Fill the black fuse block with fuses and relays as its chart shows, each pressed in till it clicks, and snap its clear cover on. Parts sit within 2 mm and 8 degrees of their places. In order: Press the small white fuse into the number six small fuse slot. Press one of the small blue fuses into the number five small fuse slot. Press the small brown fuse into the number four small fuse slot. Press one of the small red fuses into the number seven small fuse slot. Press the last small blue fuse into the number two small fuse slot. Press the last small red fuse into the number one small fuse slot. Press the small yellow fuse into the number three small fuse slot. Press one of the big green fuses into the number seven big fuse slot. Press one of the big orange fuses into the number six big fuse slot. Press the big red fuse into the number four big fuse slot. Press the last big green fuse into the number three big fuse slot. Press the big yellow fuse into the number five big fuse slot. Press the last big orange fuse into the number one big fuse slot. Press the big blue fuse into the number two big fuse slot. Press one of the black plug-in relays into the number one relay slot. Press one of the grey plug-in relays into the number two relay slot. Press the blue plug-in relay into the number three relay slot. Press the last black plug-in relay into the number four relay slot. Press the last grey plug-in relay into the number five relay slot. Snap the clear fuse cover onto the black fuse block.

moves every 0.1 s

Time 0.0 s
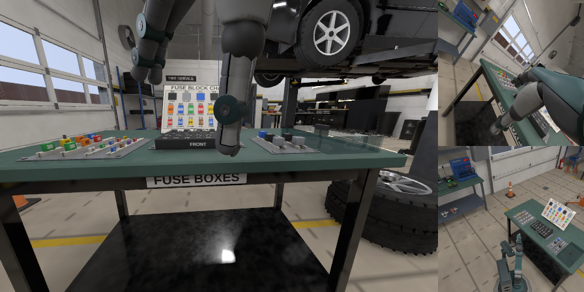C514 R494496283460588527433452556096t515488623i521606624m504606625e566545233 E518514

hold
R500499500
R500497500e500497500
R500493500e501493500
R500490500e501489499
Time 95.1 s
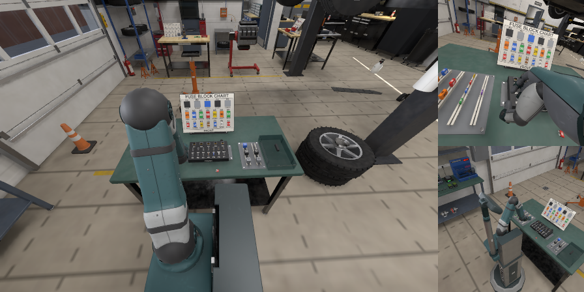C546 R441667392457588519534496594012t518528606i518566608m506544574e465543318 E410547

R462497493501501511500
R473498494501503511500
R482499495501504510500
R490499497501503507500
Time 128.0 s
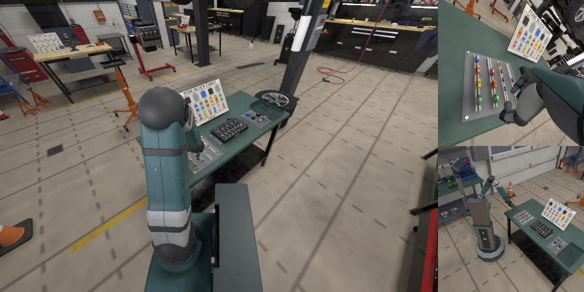C546 R473669394500600500503500600013t517527607i517567608m506544574e474543318 E410547

hold
hold
B500500501
B498500506
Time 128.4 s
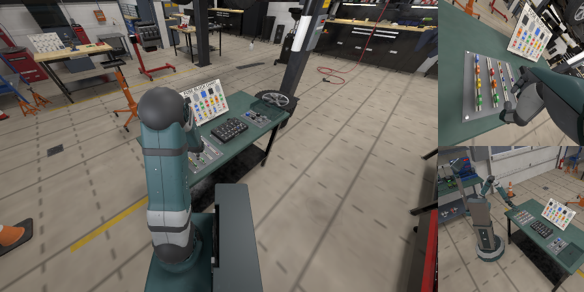C546 R473669394500600500503500600013t517527607i517567608m506544574e474543318 E410547

B493500517
R500500500 B487500528
R500500500 B482500536
B478499543
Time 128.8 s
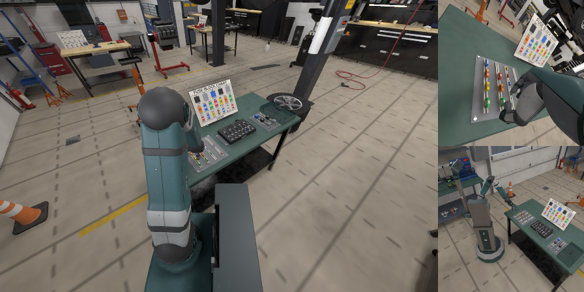C546 R473669394500600500503500600013t517527607i517567608m506544574e474543318 E410547

B475499552
B472499559
R500500500500500500500 B469499563
B467499569
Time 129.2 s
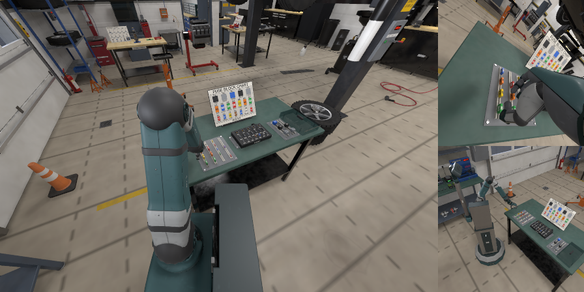C546 R473669394500600500503500600013t517527607i517567608m506544574e473543318 E410547

R500500500 B467499572
B468499573
B468499572
B470499568
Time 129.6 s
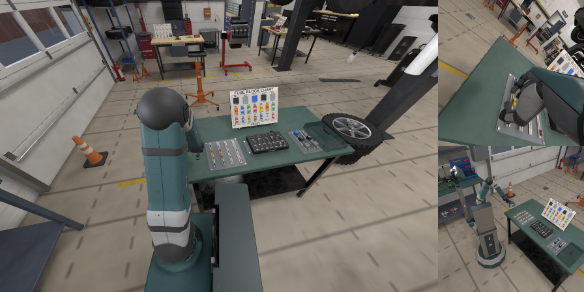C546 R472669394500600500503500600013t517527607i517567608m506544574e473543318 E410547

B472499564
B476499556
B480500547
B484500537
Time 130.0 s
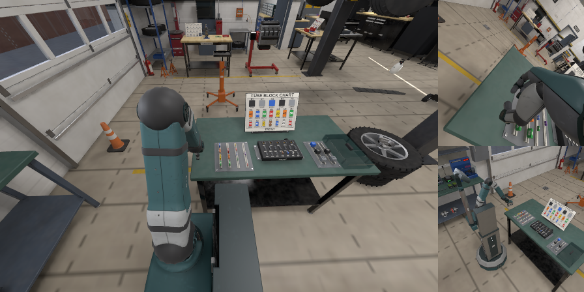C546 R472669394500600500503500600013t517527607i517567608m506544574e473543318 E410547

B489500527
R500500500 B495500516
R500500500 B496500507
B490500503
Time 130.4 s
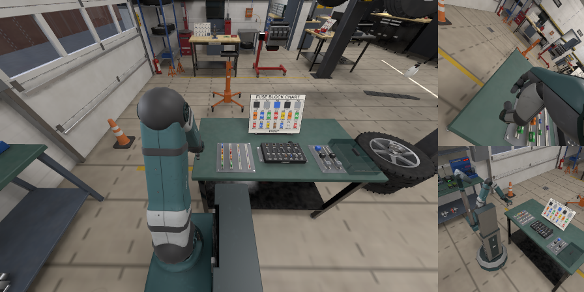C546 R473669394500600500503500600013t517527607i517567608m506544574e474543318 E410547

B479500501
B467500499
B456500496
B447501495
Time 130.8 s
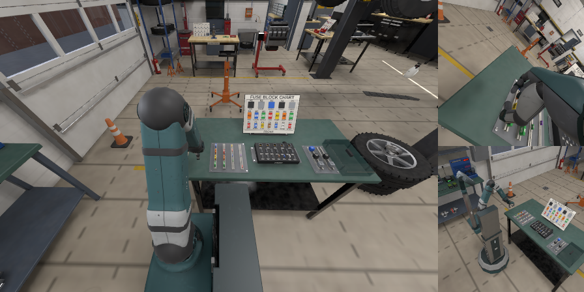C546 R473669394500600500503500600013t517527607i517567608m506544574e471543318 E410547

B441501495
B436501498
B434500499
B434501498
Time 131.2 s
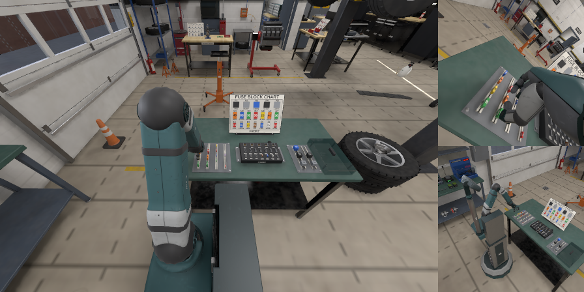C546 R473669394500600500503500600013t517527607i517567608m506544574e470543318 E410547

B436501498
B439501499
B445500501
B452500500
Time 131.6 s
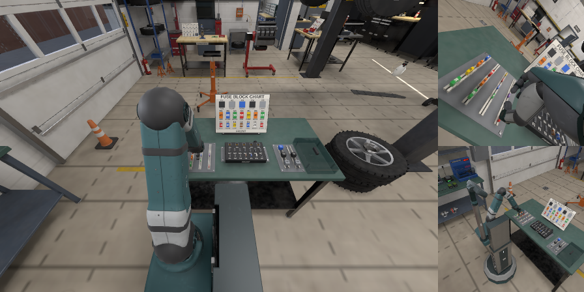C546 R472669394500600500503500600013t517527607i517567608m506544574e471543318 E410547

B462500499
B473500499
B484500500
hold
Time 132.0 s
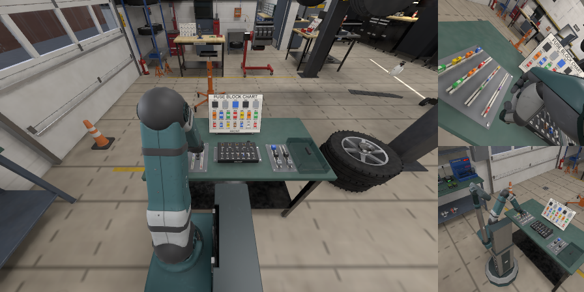C546 R472669394500600500503500600013t517527607i517567608m506544574e473543318 E410547

hold
hold
hold
hold
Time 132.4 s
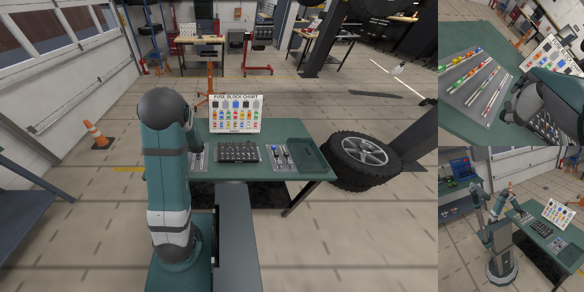C546 R473669394500600500503500600013t517527607i517567608m506544574e474543318 E410547

R501513500 B500500500
R501527500500501500500
R502542500
R503549500
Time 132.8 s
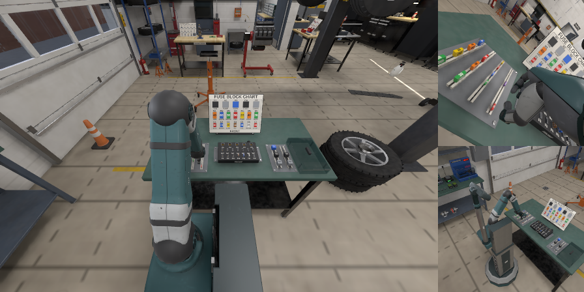C546 R473683394500600500504500600013t517527607i517567608m506544574e474548326 E410547

R503547500
R502539500
R501528499
R500518499
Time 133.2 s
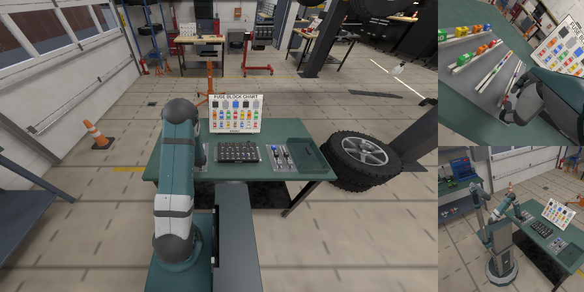C546 R474698394500600500504500600013t517527607i517567608m506544574e475560339 E410547

R500509499
hold
hold
hold
Rt500505500i501495500
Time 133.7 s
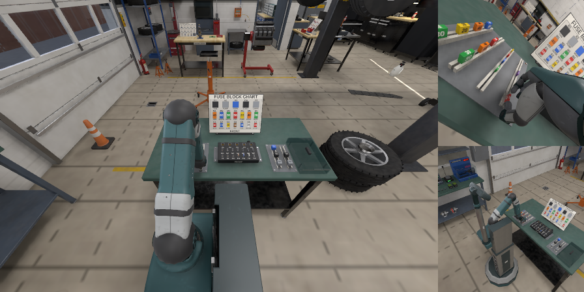C546 R474699394500600500504500600013t517527607i517566608m506544574e475562341 E410547

hold
Ri501495500
Ri500494500
Rt500502500i500495500
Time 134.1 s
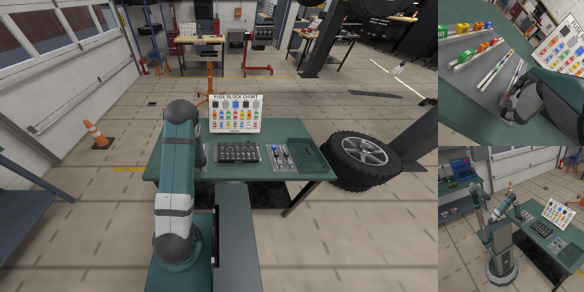C546 R474699394500600500504500600006t517531607i518560609m506544574e475562341 E410547

Rt500499499i500498499
R500501500t501502497i501497497m500500498
Rt501504497i501496497m500500497
R500492501m500500497
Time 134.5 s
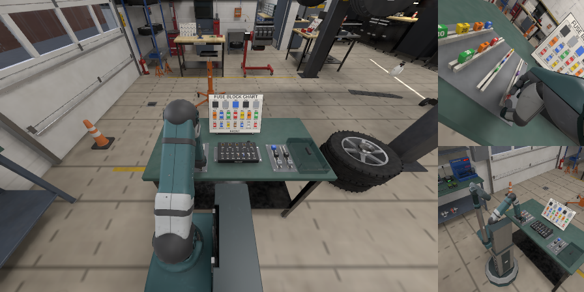C546 R474699394500600500504500600006t518531607i518561608m507544571e475562341 E410547

R500478501t500505498i501494498m500500497
R502469511500501500500m500500497
R504467529m500500497
R506472540i501494497m500500497
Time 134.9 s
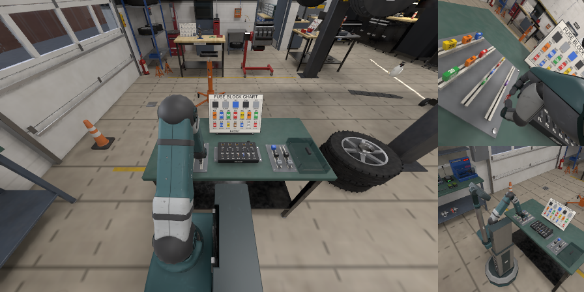C546 R475686402500600500505500600006t518531607i518560609m507544568e475555335 E410547

R506479538500501500500
R504486526m500500497
R502493511
hold
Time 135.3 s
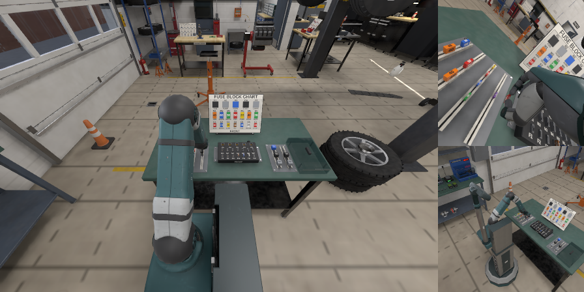C546 R477681411500600500506500600006t518531607i518560609m507544564e476555334 E410547

Rm500501498
hold
B497500500
B490500500
B480500500
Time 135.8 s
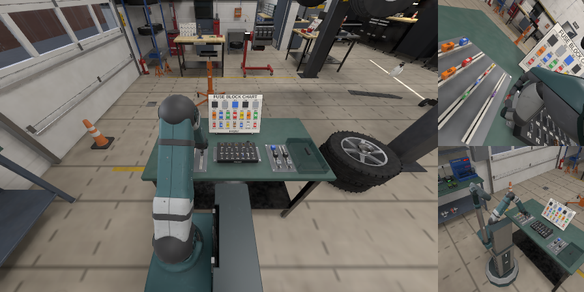C546 R477682411500600500506500600006t518531607i518560609m507545563e476555334 E410547

B469500500
B458500499
B449500499
B443500500
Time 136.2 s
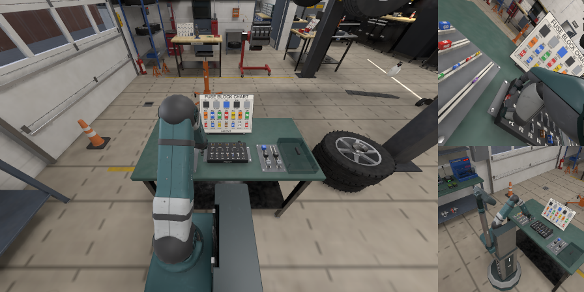C546 R477682411500600500506500600006t518531607i518560609m507545563e473555334 E410547

B438500500
B434500500
B432500500
B432500500
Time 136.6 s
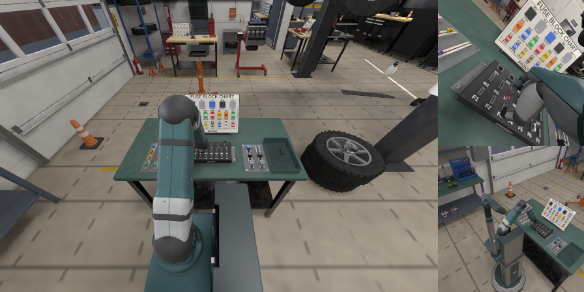C546 R477682411500600500506500600006t518531607i518560609m507545563e476555334 E410547

B434500500
B438500500
B443500500
B451500500
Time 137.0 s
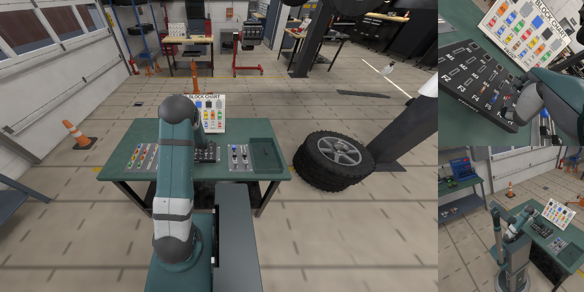C546 R476682411500600500506500600006t518531607i518560609m507545563e473555334 E410547

B460500500
B469500500
B479500500
B490500500
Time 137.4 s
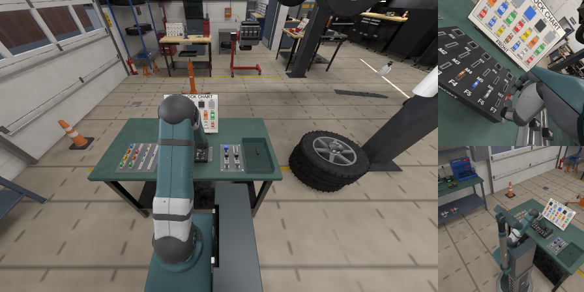C546 R476682411500600500506500600006t518531607i518560609m507545563e475555334 E410547

hold
hold
hold
hold
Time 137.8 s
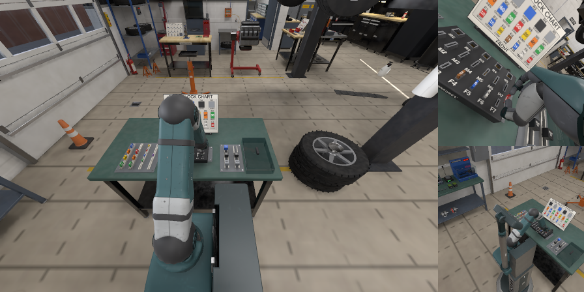C546 R477682411500600500506500600006t518531607i518560609m507545563e476555334 E410547

hold
hold
hold
hold
